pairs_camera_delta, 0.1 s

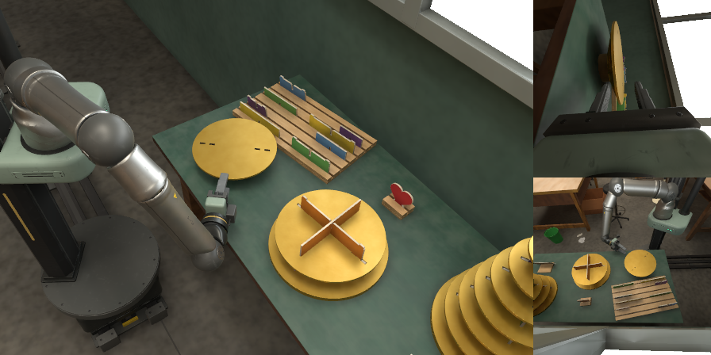R -110 19 1278, 12 -71 69, 1 -70 -72, 44. Base. Camera 1054, 0 -65 -76

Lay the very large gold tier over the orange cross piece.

position x=+1 y=-3 z=+3 | base forward=+0 left=+0 turn_left=+0.0
